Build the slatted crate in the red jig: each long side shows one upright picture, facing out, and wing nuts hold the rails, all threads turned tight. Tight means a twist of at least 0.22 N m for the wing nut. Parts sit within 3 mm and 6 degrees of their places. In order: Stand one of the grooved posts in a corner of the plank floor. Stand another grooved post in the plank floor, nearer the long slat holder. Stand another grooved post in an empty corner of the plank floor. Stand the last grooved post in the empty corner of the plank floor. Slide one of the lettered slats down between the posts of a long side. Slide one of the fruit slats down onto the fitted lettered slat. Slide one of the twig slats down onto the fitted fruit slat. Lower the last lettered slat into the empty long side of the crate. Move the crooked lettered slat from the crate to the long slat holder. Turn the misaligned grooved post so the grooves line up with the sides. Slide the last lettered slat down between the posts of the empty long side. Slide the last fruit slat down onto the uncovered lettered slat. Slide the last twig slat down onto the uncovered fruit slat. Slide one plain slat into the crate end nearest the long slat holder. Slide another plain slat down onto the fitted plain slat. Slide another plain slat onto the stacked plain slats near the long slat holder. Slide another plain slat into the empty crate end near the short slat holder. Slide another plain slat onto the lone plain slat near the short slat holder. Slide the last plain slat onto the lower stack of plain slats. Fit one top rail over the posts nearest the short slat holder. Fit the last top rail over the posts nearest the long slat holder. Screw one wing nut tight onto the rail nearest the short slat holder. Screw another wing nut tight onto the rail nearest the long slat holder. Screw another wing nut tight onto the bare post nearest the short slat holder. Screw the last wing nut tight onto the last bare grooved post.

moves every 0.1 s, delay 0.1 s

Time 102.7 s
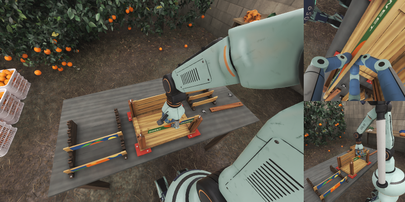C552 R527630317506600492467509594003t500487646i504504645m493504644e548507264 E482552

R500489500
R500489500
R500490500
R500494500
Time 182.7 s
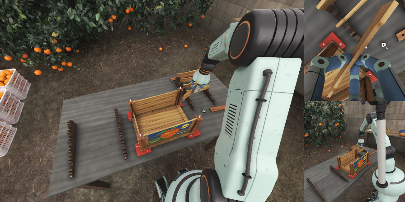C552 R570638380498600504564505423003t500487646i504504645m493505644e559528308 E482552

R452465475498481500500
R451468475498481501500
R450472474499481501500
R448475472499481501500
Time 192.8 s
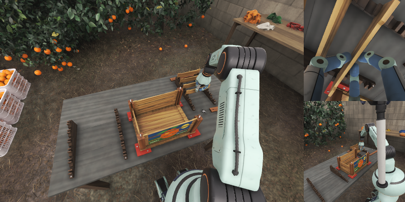C552 R590662405498600506532506405013t500485647i512507647m487508646e570556329 E482552

Rt500499499i495497499m504498500
Ri494496499m504497500
Rm504497500
Rm504497500
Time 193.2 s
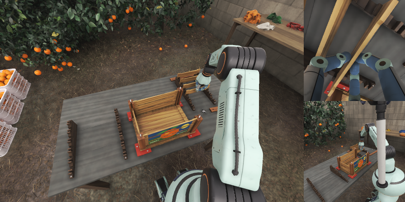C552 R590662405498600506532506405007t500484647i507505647m491505647e571556329 E482552

R500498500m505497500
R500487500500499500500t500505498i493495496m506496496
R500472500500497500500t500510495i487492491m512493491
R500455500500492500500t500514493i482489487m516491487
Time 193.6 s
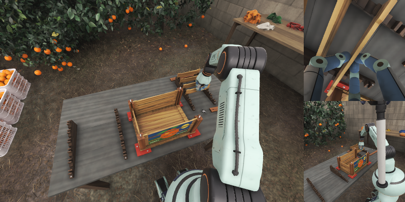C552 R590659405498600505533506406005t500484647i506504647m493504647e570552328 E482552

R499445500499487500500
R497439498499483499500
R493439495499482499500m515492490
R480446486499480500500
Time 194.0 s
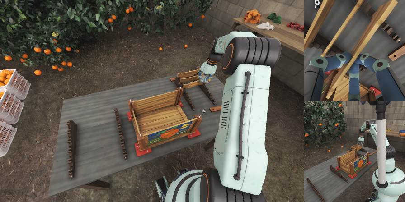C552 R589635404497600505552505415002t500485646i505503647m494503646e568542321 E482552

R467456477499478500500
R456473470499479500500
R450489466499482500500
R447497464499483500500
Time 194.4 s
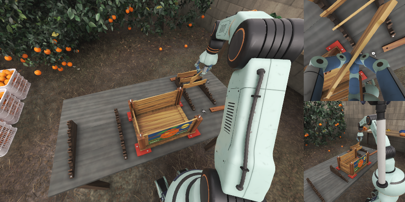C552 R574619394497600503575505434002t500485646i505503647m494503646e559528309 E482552

R447499464499483500500
R447500464499483501500
R447500464499484501500
R447500464499484501500
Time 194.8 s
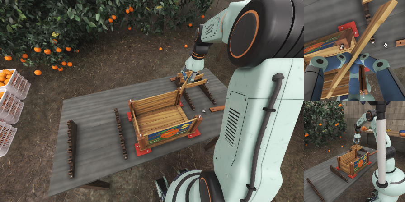C552 R554618379496600502588504453002t500485646i505503647m494503646e552521299 E482552

R447499464499484501500
R447499464499484501500
R447500464500483501500
R447500463500483501500
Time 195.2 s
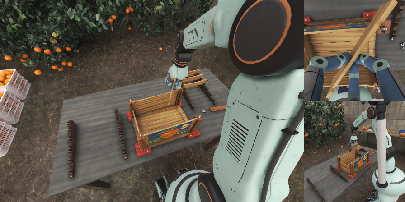C552 R528618361496600500598504479002t500485646i505503647m494503646e544513284 E482552

R447500464499484501500
R447500464499484501500
R447500464499484502500
R447499464499484502500
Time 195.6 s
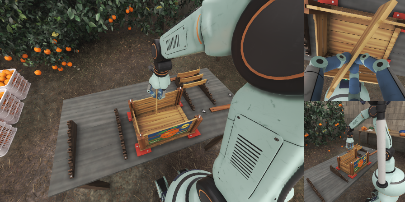C552 R505618345496600499600504504002t500485646i505503647m494503646e541511277 E482552

R448500466499484502500
R456505471500485502500
R466511478500487501500
R481515488499492501500
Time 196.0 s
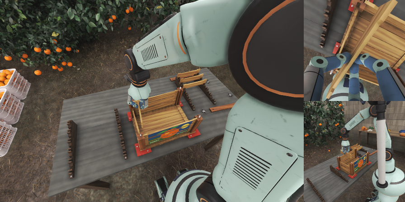C552 R486619331494600498596506527002t500485646i505503647m494503646e536511276 E482552

R493518497
R500518500
R500515500
R500508500
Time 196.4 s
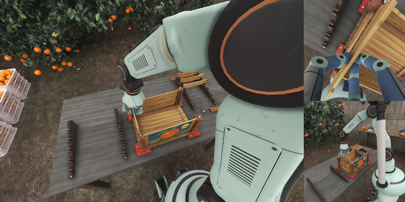C552 R482626329494600497595507532002t500485646i505503647m494503646e534513278 E482552

R500503500
hold
R500500500500499500500
hold
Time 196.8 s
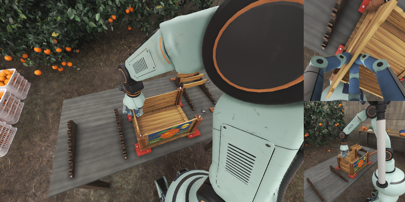C552 R482628329494600497595507531002t500485646i505503647m494503646e533513279 E482552

hold
R501502501503500501500
R502503501505499501500
hold
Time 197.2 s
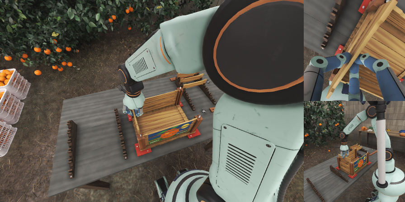C552 R483628329493600499594507532002t500485646i505503647m494503646e533513279 E482552

R500500500
R500503500
R500506500
R500507500
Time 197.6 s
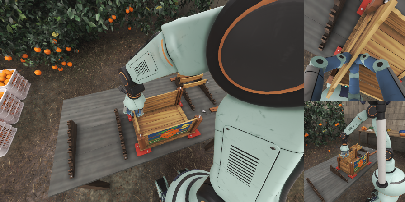C552 R483629329493600501594506533002t500485646i505503647m494503646e533513279 E482552

R500506501
R500504500
hold
R500500500
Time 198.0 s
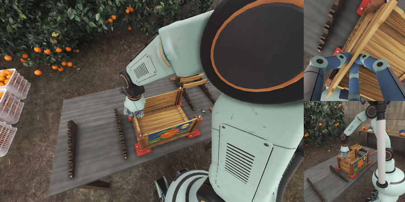C552 R483632330493600501594506533002t500485646i505503647m494503646e533514279 E482552

hold
R500501500
R500509500501500500500
R500518500
R500519500
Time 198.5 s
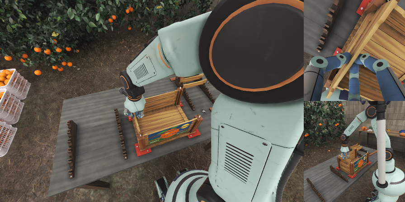C552 R483633330493600502594506533002t500485646i505503647m494503646e532514280 E482552

R500517500
R500513500
R500510500
R500505500
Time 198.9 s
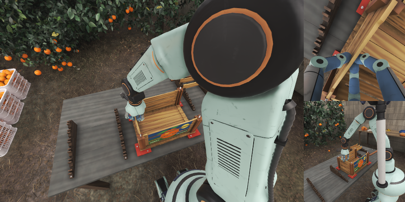C552 R483641329493600502594506533002t500485646i505503647m494503646e529516284 E482552

R500502500
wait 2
Rt500506497i491495494m508496495
Rt500500501i499500500m501500500
Rt500498500i502501500m498501500
Rt500496500i504502500m497502500
Rt500496499m497502499
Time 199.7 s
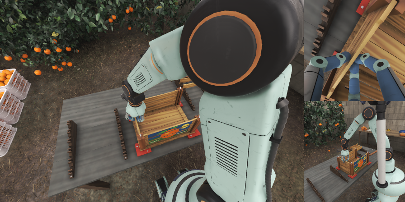C552 R483642330493600502594506533006t500483647i506504647m492504646e528517284 E482552

hold
Rt500501500i506503500m495503500
Rt500503500i506503500m495503501
hold
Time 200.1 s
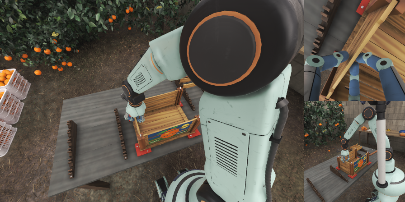C552 R483642330493600502594506533013t500480646i510506647m490506645e528517284 E482552

hold
R500490500t500494500i507504500m493504500
R500480500t500493501m493504500
R500473500
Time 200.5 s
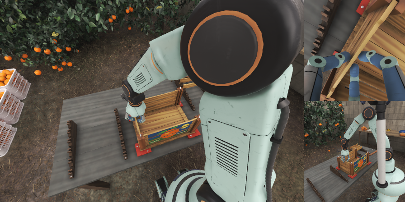C552 R483639329493600502594506533022t500480646i517510647m484509646e530515282 E482552

R500471500
R500475500t500499500
R500483500500501500500
R500492500
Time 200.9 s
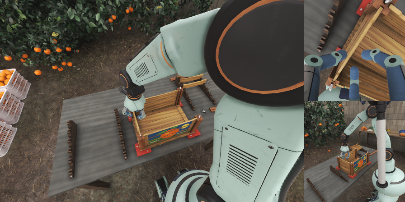C552 R483628330493600502594506533032t500476647i520512647m479512646e534512277 E482552

hold
hold
hold
B501498500
B502493500
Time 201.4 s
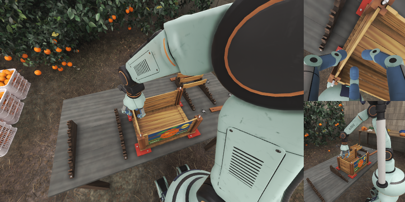C552 R483627330493600502594506533032t500476647i520512647m479512646e535512277 E482552

B504488500
B506484500
B508480500
B509476500
